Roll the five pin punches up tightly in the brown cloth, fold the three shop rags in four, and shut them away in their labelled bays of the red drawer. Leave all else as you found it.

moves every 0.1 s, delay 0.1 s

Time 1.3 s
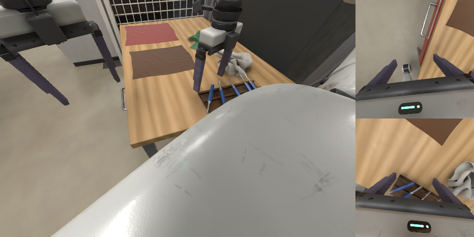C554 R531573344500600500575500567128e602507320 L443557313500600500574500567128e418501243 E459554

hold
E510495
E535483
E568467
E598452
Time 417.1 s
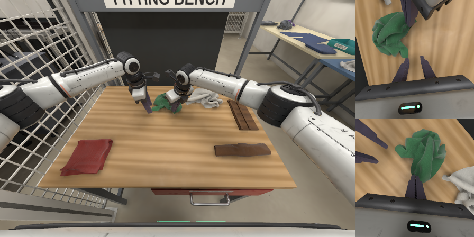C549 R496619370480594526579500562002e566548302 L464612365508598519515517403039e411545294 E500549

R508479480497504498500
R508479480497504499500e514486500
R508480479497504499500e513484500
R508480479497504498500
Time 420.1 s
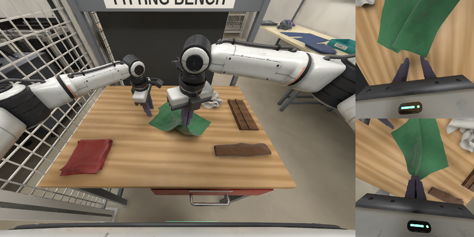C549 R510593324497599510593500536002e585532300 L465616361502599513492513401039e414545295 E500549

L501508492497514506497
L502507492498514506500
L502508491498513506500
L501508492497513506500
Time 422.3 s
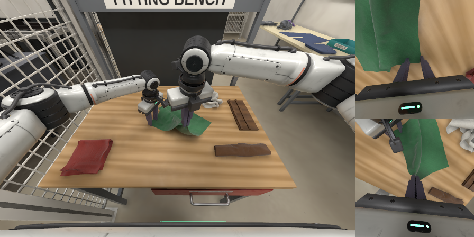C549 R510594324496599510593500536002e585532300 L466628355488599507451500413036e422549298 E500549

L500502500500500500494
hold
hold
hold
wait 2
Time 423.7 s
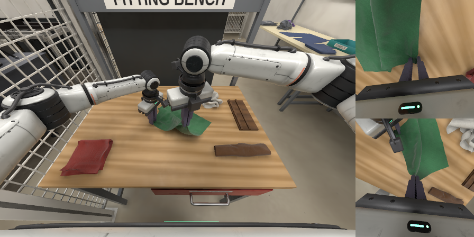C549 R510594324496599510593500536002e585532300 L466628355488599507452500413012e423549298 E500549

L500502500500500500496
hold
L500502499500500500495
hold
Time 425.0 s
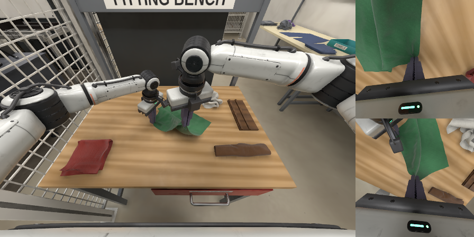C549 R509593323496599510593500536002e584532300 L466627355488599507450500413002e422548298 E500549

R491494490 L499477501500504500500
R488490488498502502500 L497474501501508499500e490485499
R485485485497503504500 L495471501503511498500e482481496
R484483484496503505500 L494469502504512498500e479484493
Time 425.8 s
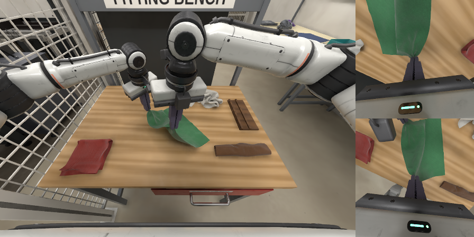C549 R498582312489599505595510529002e579528301 L463602356495598517429509430002e410536295 E500549

R484483484496503505500 L494469502504513498500
R484483484496504505500 L495469501504513498500
R483484484497504505500 L495469501504513497500
R478484486497504506500 L495472501503512497500
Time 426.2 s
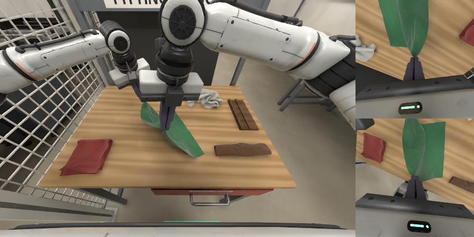C549 R491574305481598500596518523002e576526301 L461588357502597524417515447002e403531291 E500549

R473485488497504508500 L496475500503512497500
R471486489497504508500 L495475500502512497500e489492492
R471486489497505508500 L495475499502512497500e490491492
R471486488498505508500 L496475500502512496500e492492493
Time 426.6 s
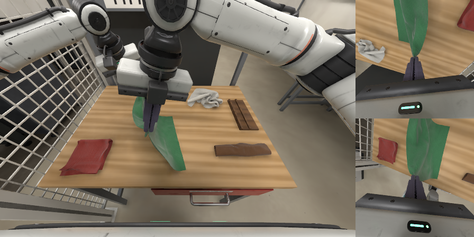C549 R480568299471596497594529516002e571525302 L459576357511595528409521464002e398528287 E500549

R471486488498504509500 L496476500502512496500
R471485489497504509500e489495500 L496476499502513497500
R471485489497505508500e488495500 L496476499502513497500
R471485489498505508500e487498500 L495476499502512497500
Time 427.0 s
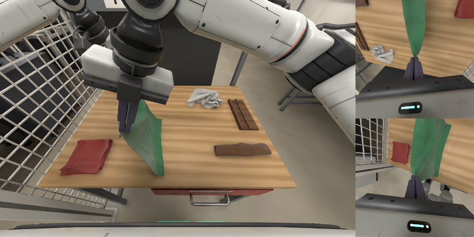C549 R467561293460591495591541508002e565523302 L457565356522594528405527483002e395525284 E500549

R473486489498505508500e489500500 L495477499502511497500
R483491493498503505500e494500500 L497486500501507498500
Re499500500 L500495500
hold
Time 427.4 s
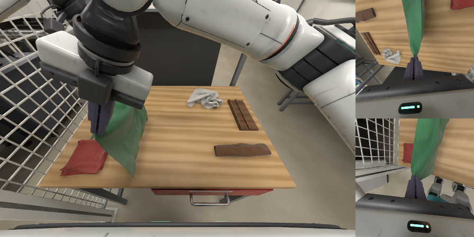C549 R456556289451587496587550501002e560522302 L455556356530592526405531499002e394523283 E500549

hold
hold
hold
hold
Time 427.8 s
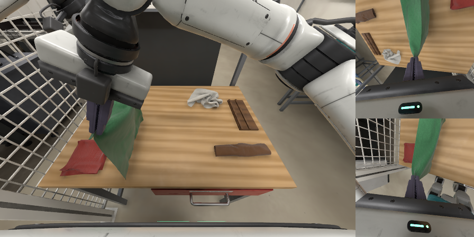C549 R456556289450587495587550501002e560522302 L455556356530592526405531499002e394523283 E500549

hold
hold
hold
hold
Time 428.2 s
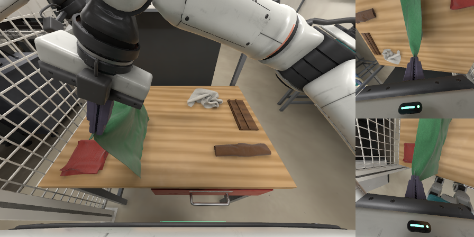C549 R456556289450587495587550501002e560522302 L455556356530592526405531498002e394523283 E500549

hold
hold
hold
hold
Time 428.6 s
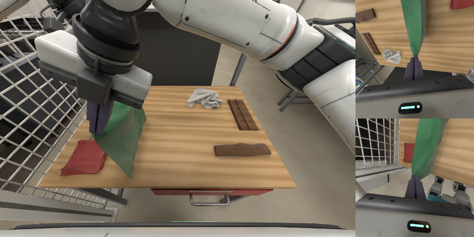C549 R456556289450587495587550501002e560522302 L455556356530592526405531498002e394523283 E500549

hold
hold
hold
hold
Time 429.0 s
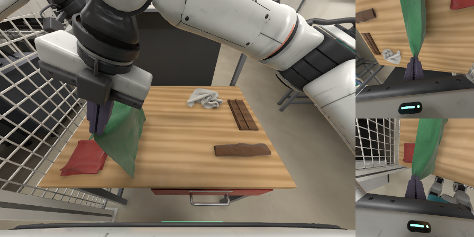C549 R456556289450587495587550501002e560522302 L455556356530592526405531498002e394523283 E500549

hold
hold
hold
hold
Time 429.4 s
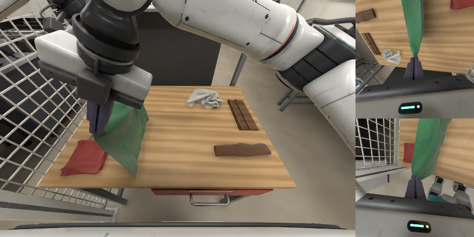C549 R456556289450587495587550501002e560522302 L455556356530592526405531498002e394523283 E500549

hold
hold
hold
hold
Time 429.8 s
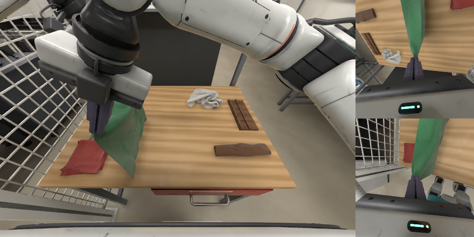C549 R456556289450587495587550501002e560522302 L455556356530592526405531498002e394523283 E500549

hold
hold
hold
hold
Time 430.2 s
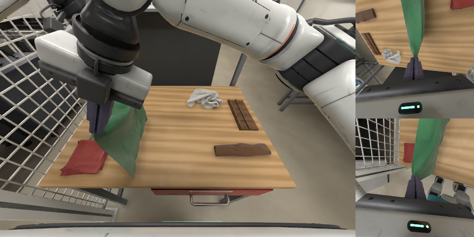C549 R456556289450587495587550501002e560522302 L455556356530592526405531498002e394523283 E500549

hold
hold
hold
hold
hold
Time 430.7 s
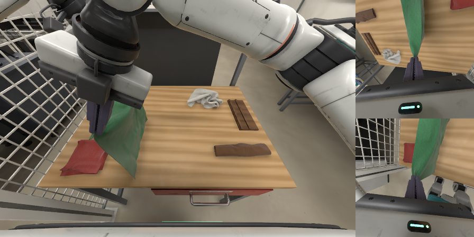C549 R456556289450587495587550501002e560522302 L455556356530592526405531498002e394523283 E500549

R506502499500500499500 L506502502501500501500
R513504497500500497500 L513504503501500502500
R517504497500500497500 L517504504500500503500
R517504498500500497500 L517504504
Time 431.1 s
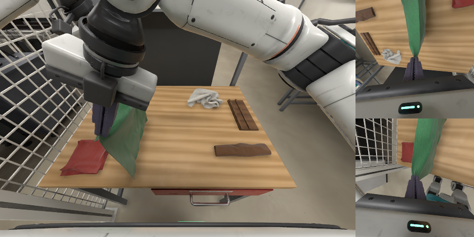C549 R460557288453588496588548501002e561522302 L459557357528592526404529499002e396523284 E500549

R519510498500500496500 L519509503500500502500
R521515499501500495500 L521515501500500502500
R523517500501500494500 L523517500500500503500
R523518500500500494500 L523518500501500503500
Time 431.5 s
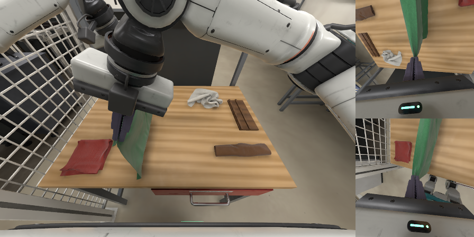C549 R469562288458591497591542501002e567523302 L468562358524594526403526498002e401523289 E500549

R523518500500500495500 L523518500501500502500
R523517500500500495500 L523517500500500502500
R523517500501501495500 L523517501500500502500
R523517500501501495500 L523518501500501503500
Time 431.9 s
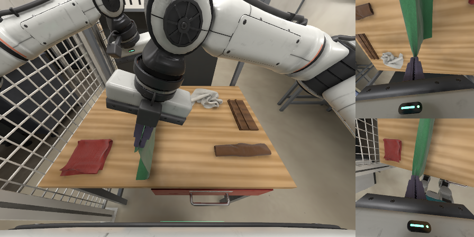C549 R479570288465594497594535501002e573526302 L478570358520594526402522498002e408525293 E500549

R523517500500500494500 L522517500500501503500
R523518500500500494500 L522517500501500502500e517502507
R522518500501500495500e514502497 L522517500501500502500e519500507
R523517500501500495500 L524516500500500502500
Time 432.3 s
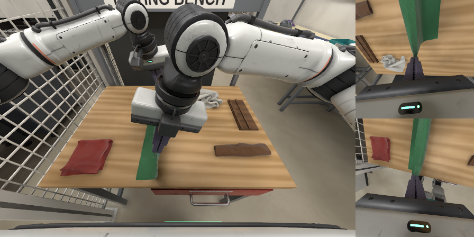C549 R489578288472596499596528501002e579528301 L488578358517595526402518499002e416527296 E500549

R525517500501500495500 L525517500500500503500
R526518500501500495500 L526519500501500503500
R526518500500500494500 L526518501501500502500
R526518500500500494500 L526518500501500502500
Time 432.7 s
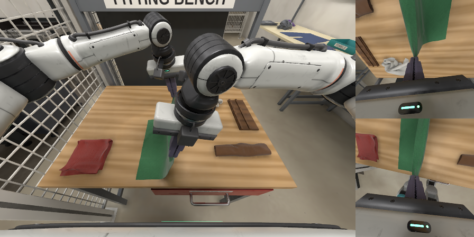C549 R500585288479598500598521502002e586530299 L499586358513596526401513499002e427529300 E500549

R526519500501500495500 L526518500501500503500
R527518500501500495500 L527518500501500503500
R527518500501501495500 L527518500501500503500
R527518500501501494500 L526518500501500502500
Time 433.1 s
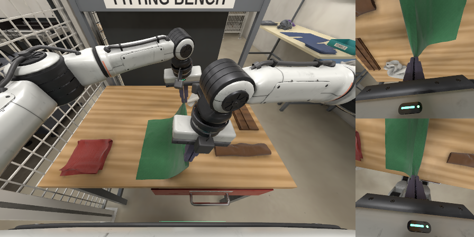C549 R512593288487599502599513502002e594533297 L511594359508596527400509499002e439532301 E500549

R527518500501500494500 L526518500501500502500
R524517500501500495500 L524517500501500502500
R515510500 L515510501501500502500
R505503500 L505503500
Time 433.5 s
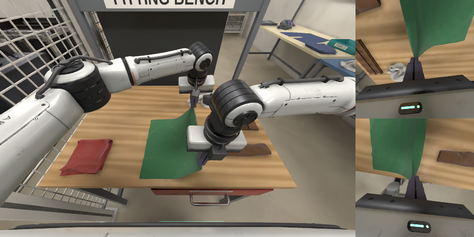C549 R523601288494600503600506501002e600536294 L521601359505596527400505499002e453536301 E500549

L500500500
R499500500
hold
hold
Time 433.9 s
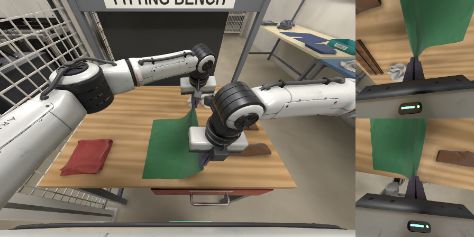C549 R523601289495600503600505501002e602537293 L522602359505596528400505499002e455536301 E500549

hold
R490498500500500498500 L490498500499500498500e486495502
R481497499499500496500 L480497499498500497500e472497503
R476497499499500496500 L476497499498500496500e470501503
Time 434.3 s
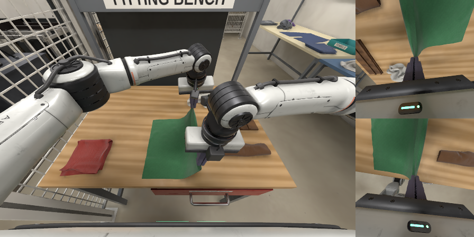C549 R520601288496600503600504501002e598536295 L519601359506596527400507498002e452535301 E500549

R477497500499500497500 L477497499498500496500e470502501
R478496500499500497500 L479496499498501496500e471501501
R478497499500500496500 L478498499498501497500e472501499
R480503499500500496500 L479503499499500496500e473502498
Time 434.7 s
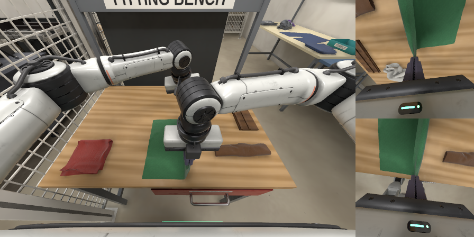C549 R510600288502600501600498501002e584534300 L509600358512596525401513499002e439536302 E500549

R482508499499500497500 L482508499499500496500e476508497
R483510499499500498500 L484510499498500496500e478511496
R483510500499500497500 L484510499498500496500e478510495
R483513500499500497500 L482513499499500495500e476510494
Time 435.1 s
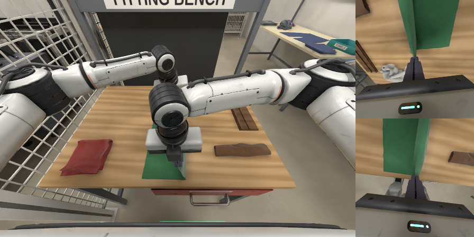C549 R502603288508600500600492501002e572535303 L501603358518596523402519498002e428539300 E500549

R482515499500499497500 L482516499499500495500e476510493
R482516499501499497500 L482517499499501496500
R482517500501500496500 L482517499499501496500
R482516500500500497500 L482516500499500495500
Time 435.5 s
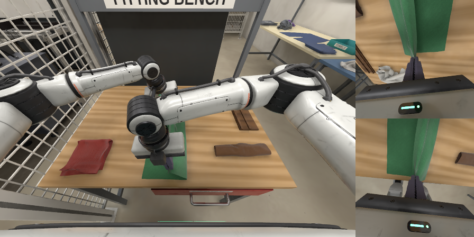C549 R494610287513599500599487502002e560538303 L493610357525594522403526499002e418543297 E500549

R482516499500500497500 L482516499499500495500
R484515500500500497500 L484515499499500496500
R485514500500500498500 L485514500499500497500
R486514500500500499500 L486513500499500497500
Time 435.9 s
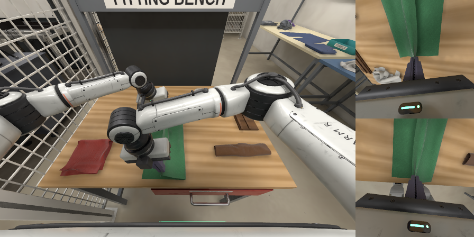C549 R487617287519598500598481502002e548541302 L486617357531593520405532499002e410548293 E500549

R486514500501500498500e481503495 L486513500499501497500
R485513500501500498500 L485514500499501497500
R486512500500500498500 L487512499499500497500
R492508500 L492507499
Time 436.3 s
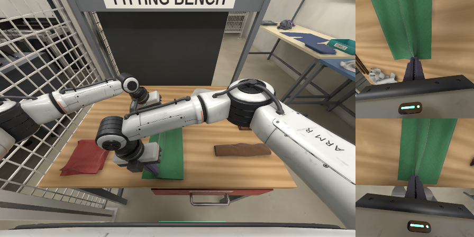C549 R480623287522598500598478502002e540544299 L479623357536592518407537499002e405552290 E500549

L498502500
hold
hold
hold
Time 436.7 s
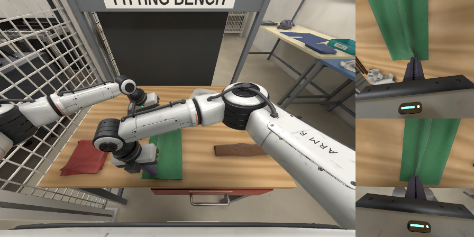C549 R479624287522597500597478502002e537545298 L478624357536591518407537498002e403553289 E500549

R498499500500500500510 L498499500500500500510
R497498500500500501518 L496498500500500501518
R496498500500500502500 L495498500
R496498500500500502522 L496498500500500501515
R496499500500500502500 L496498500
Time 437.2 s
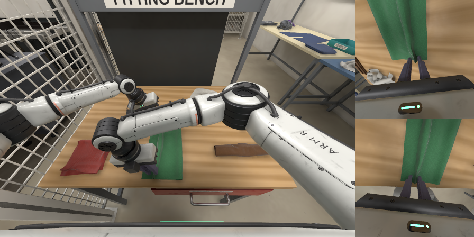C549 R478623287521598500598479502020e537545298 L477623357535592518407536498020e403553289 E500549

R496499500500500502510 L495498500499500501510
R496498500 L495498500
R497497500500499502500 L496497500500500502500
R501492501500496504500 L496493499499496504500
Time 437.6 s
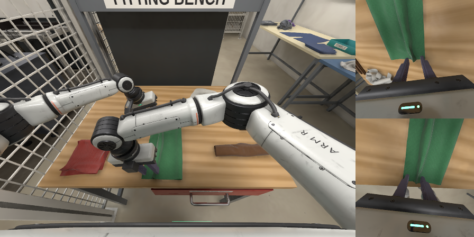C549 R476623287518598500598482502040e537545298 L475622357534592518406535498040e402552288 E500549

R505487503500493506500 L496488499498491506500
R507485504499491507500 L496485499498489507500
R506485504499492506500 L496487498497490506500
R504491502500495504500 L497492499498494504500
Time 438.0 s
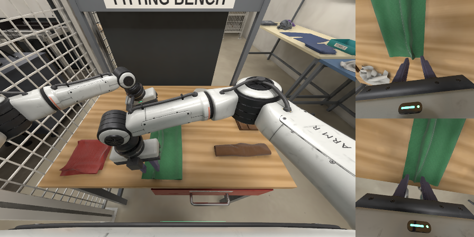C549 R478618288510599501599490511040e544542301 L473618356525595519405528487040e403548290 E500549

R501497500500498501500
R500500500
hold
hold
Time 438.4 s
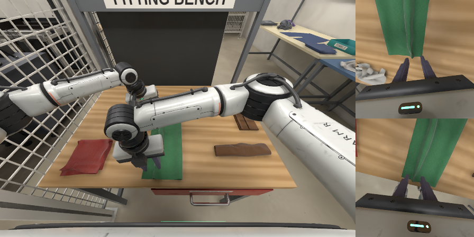C549 R479615289507600501599493516040e548541301 L472615356521596518405524482040e405546291 E500549

hold
R502504500500503503514 L506504498498503506515e514493508
R503508501501505506528 L511508496495507512529
R505509503502506507500 L514508496495508514500
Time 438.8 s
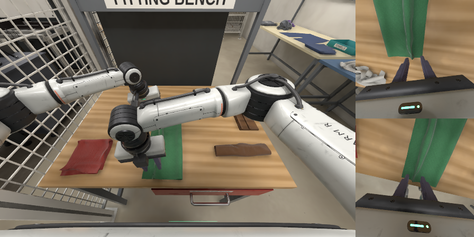C549 R479616289504600501599496513040e549542302 L474617355515598515403518485040e407545292 E500549

R505508502502506507539 L513508495495508514540
R504508501502506507500 L512508495495508514522
R504508502501506506500 L511508496495507513500
R503509502501504504500 L507508498498504508500
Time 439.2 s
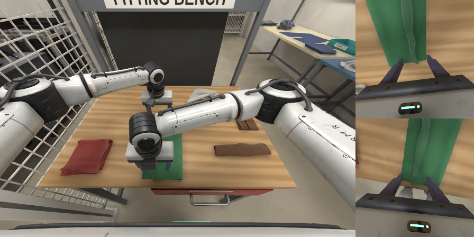C549 R481620290493600504600506504082e558545302 L479621353496600506400496496083e424544299 E500549

R501510501 L502509499500501503500
R499510499500500501500 L499510500500500501500
R499509500 L500509500
R501506500500500501500e502500500 L501506500500500501500
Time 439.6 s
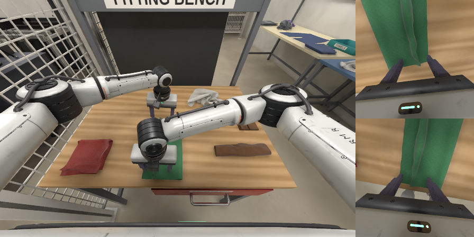C549 R482624290491599505600509501082e561548302 L480624353490599505400490498083e432545300 E500549

R500504500500500502500 L501504500500500502500
R501503500500500502500 L501503500
R501502500500500502488 L501503500500500502487
R503501500500500502500 L503501500500500502500
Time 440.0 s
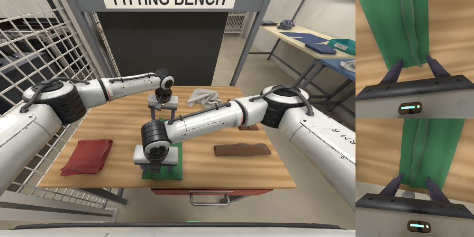C549 R482626290488599505599512501082e562549302 L481626353488599505401488498083e433546300 E500549

R505500500500500503477 L505501500500500503477
R507500500500500503500 L506501500500500504500
R506501500500500503474 L506500500501500503489
R506500500500500503500 L506501500501500503500
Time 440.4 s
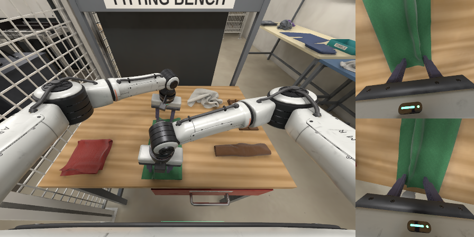C549 R484626290484599505599516501050e567549302 L483626353484599505401484499050e438546301 E500549

R506500501500500503492 L506500500500500503492
R505500501 L506501500
R504501500500500501494 L504501500500500501494
R503501499 L503501500
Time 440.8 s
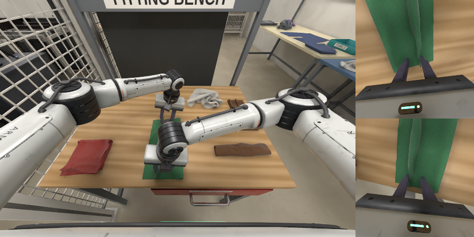C549 R486626290480598505598520501034e572550301 L485626353481598505402481498034e442546301 E500549

R504501500500500500494 L503501500500500500494
R504501501 L504501500
R503501500 L504501500
R502501500 L503501500
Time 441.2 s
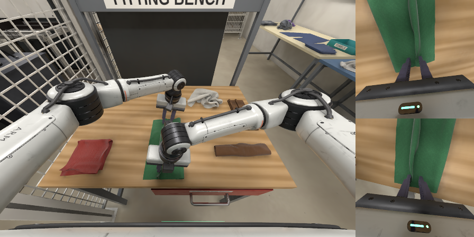C549 R488627290480598505598520501028e574550301 L487627353480598505402480498028e444547301 E500549

hold
hold
hold
R501501500500500497500 L500502500500500498500
R501502500500500494497 L500502501500500495500
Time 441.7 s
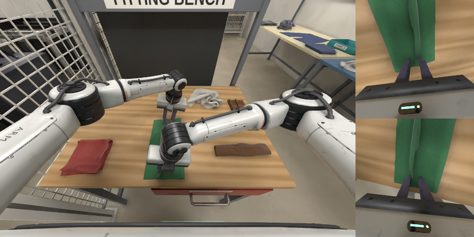C549 R488627290480598505598520501028e575550301 L487627353480598505402480498028e445547301 E500549

R500502500500500493500 L499503500500500493500
R501502500500500493496 L499503500500500492500
R501502500500500494500 L500503500500500493500
R500502501500500494509 L499503500500500494507
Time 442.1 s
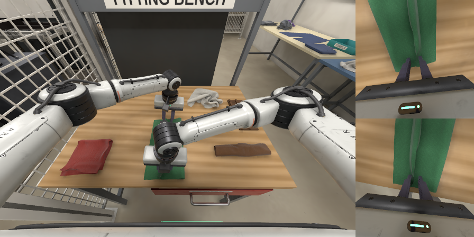C549 R489627290490599505599510501024e568549302 L487627353490599505401490498028e438548301 E500549

R498501500500500496500 L498502500500500496500
R497501500500500498516 L497502500500500498514
R496501500500500499500 L496502500500500499500
R496501501500500499508 L495502500500500499520
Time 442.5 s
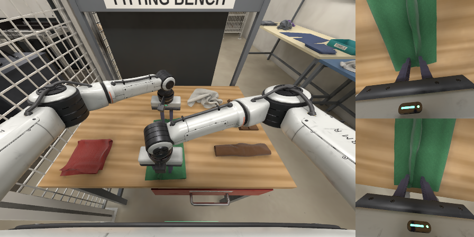C549 R488628290496600505600504501040e563549302 L487628353496600505400497499028e434548300 E500549

R495501500500500499500 L496502500
R495501500500500499510 L496502500500500499510
R495501500 L494502500
R494501500500500500510 L494502500499500500510
